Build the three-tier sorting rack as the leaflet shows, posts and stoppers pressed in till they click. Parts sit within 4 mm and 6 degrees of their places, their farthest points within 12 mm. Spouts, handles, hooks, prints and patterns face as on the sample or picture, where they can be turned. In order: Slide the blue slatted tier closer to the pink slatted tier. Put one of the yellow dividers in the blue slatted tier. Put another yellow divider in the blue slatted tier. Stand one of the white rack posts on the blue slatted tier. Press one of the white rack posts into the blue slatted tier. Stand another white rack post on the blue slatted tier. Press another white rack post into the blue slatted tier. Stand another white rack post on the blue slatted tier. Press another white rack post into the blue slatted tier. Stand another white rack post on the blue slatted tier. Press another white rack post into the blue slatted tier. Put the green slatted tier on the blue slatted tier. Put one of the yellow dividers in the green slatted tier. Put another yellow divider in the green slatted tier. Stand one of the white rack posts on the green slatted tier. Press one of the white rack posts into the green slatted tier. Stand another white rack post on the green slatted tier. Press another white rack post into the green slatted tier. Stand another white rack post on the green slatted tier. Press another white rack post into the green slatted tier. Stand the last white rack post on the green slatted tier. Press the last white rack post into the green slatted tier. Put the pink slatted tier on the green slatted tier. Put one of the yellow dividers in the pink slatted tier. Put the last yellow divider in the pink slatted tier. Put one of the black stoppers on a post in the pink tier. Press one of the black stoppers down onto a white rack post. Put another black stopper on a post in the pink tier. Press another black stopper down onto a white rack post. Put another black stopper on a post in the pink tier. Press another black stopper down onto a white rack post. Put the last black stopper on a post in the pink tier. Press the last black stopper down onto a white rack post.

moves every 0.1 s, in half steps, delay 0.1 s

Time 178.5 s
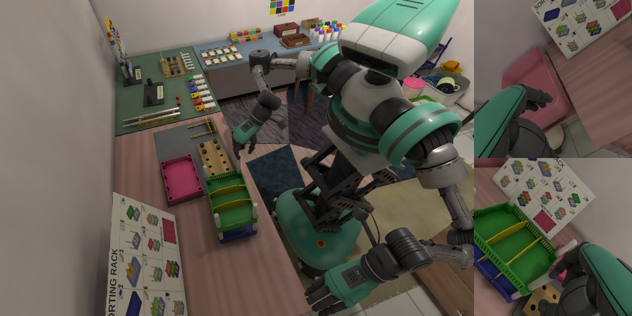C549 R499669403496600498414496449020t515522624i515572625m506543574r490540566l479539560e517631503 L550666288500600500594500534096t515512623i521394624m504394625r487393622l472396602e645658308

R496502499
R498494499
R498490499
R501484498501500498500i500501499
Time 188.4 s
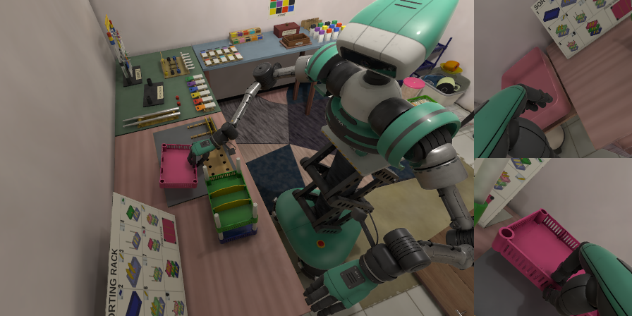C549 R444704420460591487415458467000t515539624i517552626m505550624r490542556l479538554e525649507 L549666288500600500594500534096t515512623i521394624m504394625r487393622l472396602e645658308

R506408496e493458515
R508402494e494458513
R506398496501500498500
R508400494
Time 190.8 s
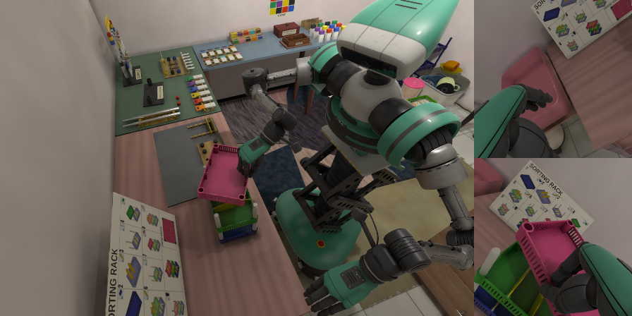C549 R502664375485599491412483456000t522543623i516554626m505547623r490542556l479538554e511636473 L549666288500600500594500534096t515512623i521394624m504394625r487393622l472396602e645658308

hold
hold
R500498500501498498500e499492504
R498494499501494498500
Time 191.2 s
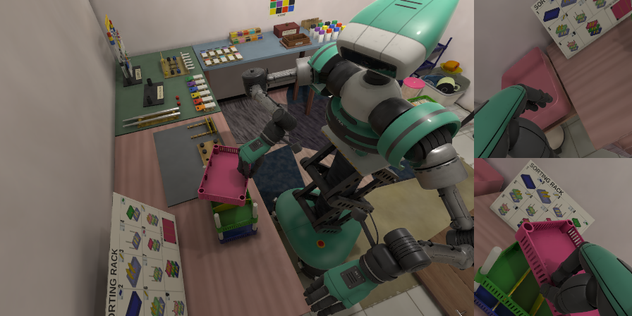C549 R502664375486599491412483456000t522543623i516554626m505547623r490542556l479538554e511636473 L549666288500600500594500534096t515512623i521394624m504394625r487393622l472396602e645658308

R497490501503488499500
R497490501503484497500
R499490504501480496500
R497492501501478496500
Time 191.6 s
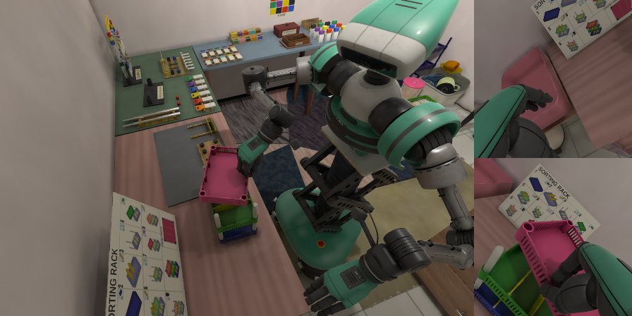C549 R502663375489599492416486448000t522543623i516554626m505547623r490542556l479538554e511635475 L549666288500600500594500534096t515512623i521394624m504394625r487393622l472396602e645658308

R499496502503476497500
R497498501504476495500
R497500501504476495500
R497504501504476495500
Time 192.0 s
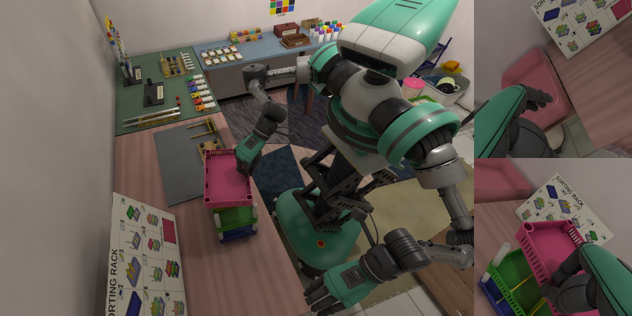C549 R502662376493599492425490434000t522543623i516554626m505547623r490542556l479538554e511634479 L549666288500600500594500534096t515512623i521394624m504394625r487393622l472396602e645658308

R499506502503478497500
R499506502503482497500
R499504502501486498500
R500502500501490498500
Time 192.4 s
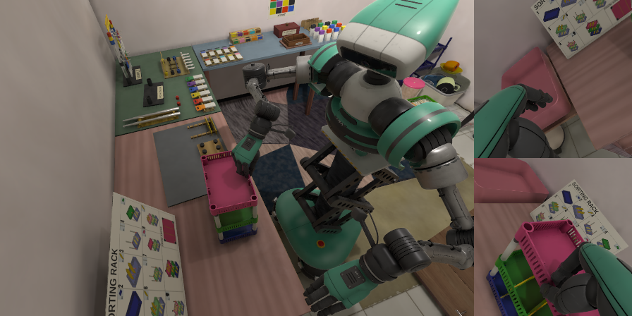C549 R501664376497600494435494424000t522543623i516554626m505547623r490542556l479538554e511635481 L549666288500600500594500534096t515512623i521394624m504394625r487393622l472396602e645658308

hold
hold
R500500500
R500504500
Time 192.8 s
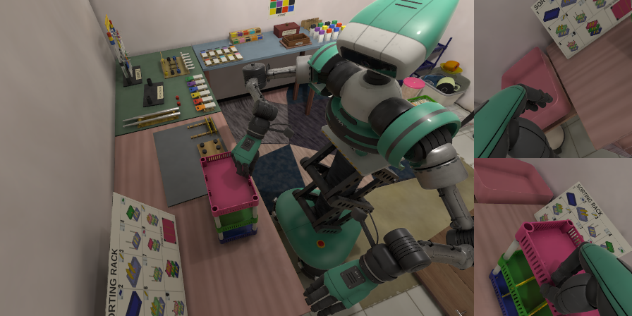C549 R501664376498600494438494422000t522543623i516554626m505547623r490542556l479538554e512635482 L549666288500600500594500534096t515512623i521394624m504394625r487393622l472396602e645658308

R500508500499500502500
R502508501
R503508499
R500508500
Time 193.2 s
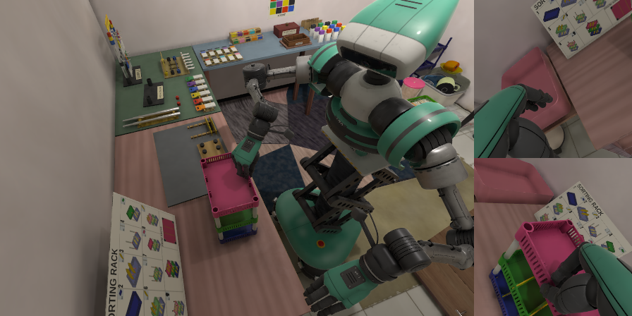C549 R502666376497600494438493422000t522543623i516554626m505547623r490542556l479538554e512636482 L549666288500600500594500534096t515512623i521394624m504394625r487393622l472396602e645658308

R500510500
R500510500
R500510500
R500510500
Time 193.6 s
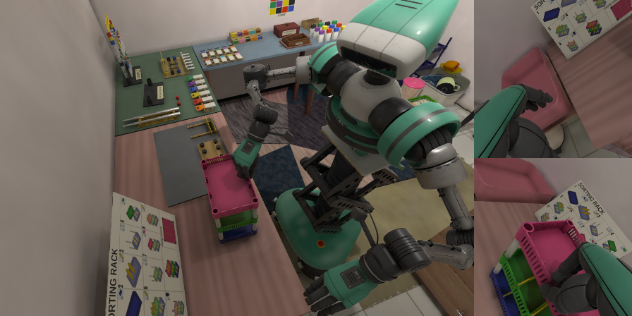C549 R501668376497600494438493422000t522543623i516554626m505547623r490542556l479538554e512636482 L549666288500600500594500534096t515512623i521394624m504394625r487393622l472396602e645658308

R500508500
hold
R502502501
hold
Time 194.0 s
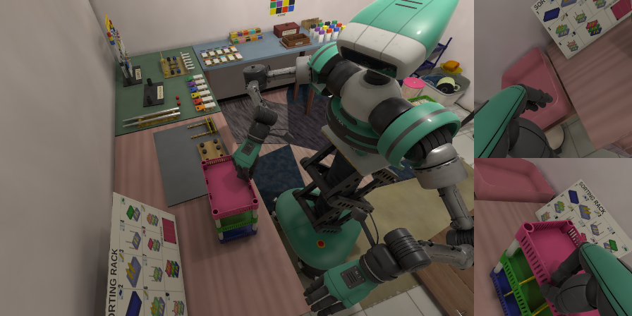C549 R501669376497600494438493422000t522543623i516554626m505547623r490542556l479538554e512637482 L549666288500600500594500534096t515512623i521394624m504394625r487393622l472396602e645658308

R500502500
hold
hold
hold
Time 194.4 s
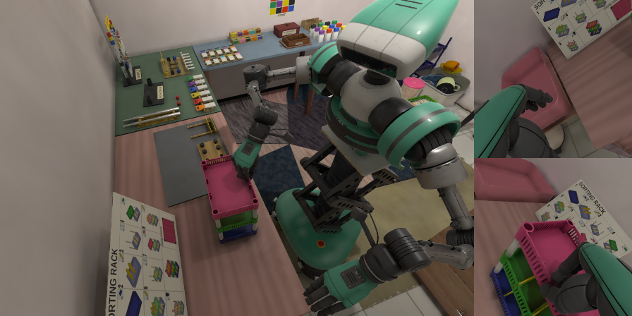C549 R501669376497600494438493422000t522543623i516554626m505547623r490542556l479538554e512637483 L549666288500600500594500534096t515512623i521394624m504394625r487393622l472396602e645658308

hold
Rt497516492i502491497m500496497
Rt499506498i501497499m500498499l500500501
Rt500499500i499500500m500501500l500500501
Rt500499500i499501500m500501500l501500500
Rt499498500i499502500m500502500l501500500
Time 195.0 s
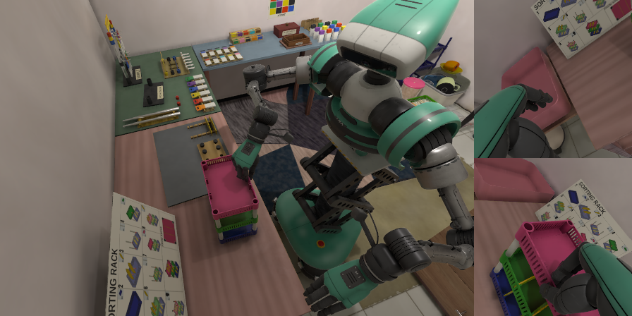C549 R501669376497600494438493422000t522542623i516555626m505548623r490542556l479538555e512637483 L549666288500600500594500534096t515512623i521394624m504394625r487393622l472396602e645658308

Rt499498500i498504501m500502500
Rt497494500i499508499m500508501r500499502l500500501
Rt494487501i503510498m501513502r500499504l500501503
Rt494489501i505509499m501511502
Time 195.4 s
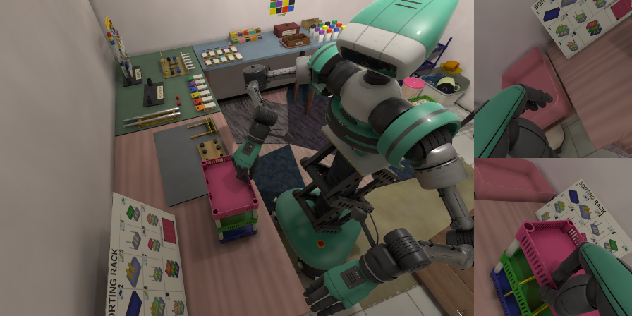C549 R501669376497600494438493422001t521538623i516557627m505552623r490542557l479538555e512637482 L549666288500600500594500534096t515512623i521394624m504394625r487393622l472396602e645658308

Rt496495501i505506500m501506501r500499506l501501503
hold
R500500500500504500500t499501500i503500500m500501500r500500505e498492499
R500500500500510500500m500501500r500500502l500500501
